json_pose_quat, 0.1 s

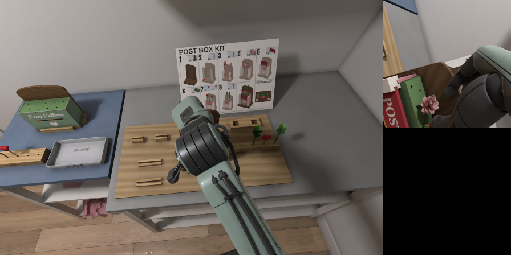R 602 48 1044, 27 -45 -85, 94 30 14, 21, tips 20 28 148, 20 84 150, 8 53 89, -13 49 80. Base. Camera 283 143 1506, 56 -12 -82, -28 -96 -5
{"arm": {"position": [0.602, 0.048, 1.044], "rotation": [0.254, 0.583, 0.765, -0.099], "gripper": 0.021, "thumb": [0.020, 0.028, 0.148], "index": [0.020, 0.084, 0.150], "middle": [0.008, 0.053, 0.089], "ring": [-0.013, 0.049, 0.080]}, "base": [0.000, 0.000, 0.000]}

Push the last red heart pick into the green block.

{"arm": {"position": [0.600, 0.020, 1.069], "rotation": [0.253, 0.604, 0.749, -0.102], "gripper": 0.016, "thumb": [0.020, 0.031, 0.148], "index": [0.020, 0.080, 0.150], "middle": [0.007, 0.053, 0.090]}}
